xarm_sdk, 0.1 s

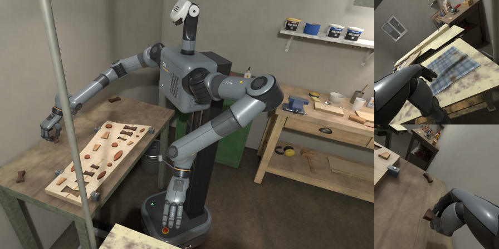R 669 -258 912, 0 0 -100, 92 38 0, 12, tips 17 33 123, 25 61 124, 6 61 124, -13 41 57. L 323 456 984, 1 0 -100, -60 -80 0, 96, tips 17 13 122, 29 -106 123, 6 -107 125, -18 -107 121. Base. Camera 610 933 1725, -46 -71 -54, -87 48 11
right.set_servo_cartesian([669.4, -258.0, 912.4, 179.8, 0.1, 112.6])
right.set_gripper_position(103)
right.move_thumb(17.0, 33.2, 122.5)
right.move_index(24.8, 61.4, 124.1)
right.move_middle(5.6, 61.3, 124.1)
right.move_ring(-13.4, 41.3, 57.1)
left.set_servo_cartesian([322.7, 455.9, 984.1, -179.8, -0.2, -36.6])
left.set_gripper_position(850)
left.move_thumb(16.9, 12.6, 122.0)
left.move_index(29.1, -106.0, 123.5)
left.move_middle(5.6, -106.9, 124.6)
left.move_ring(-18.0, -107.0, 121.0)
base.move(0.0, 0.0, 0.0)

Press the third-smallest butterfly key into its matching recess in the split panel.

right.set_servo_cartesian([618.0, -246.5, 912.8, 179.8, 0.1, 115.0])
right.set_gripper_position(0)
right.move_thumb(18.1, 43.6, 119.4)
right.move_index(24.8, 56.3, 122.7)
right.move_middle(5.6, 56.9, 122.4)
right.move_ring(-13.3, 41.7, 56.7)
left.set_servo_cartesian([322.3, 456.1, 984.3, -179.8, -0.2, -36.6])
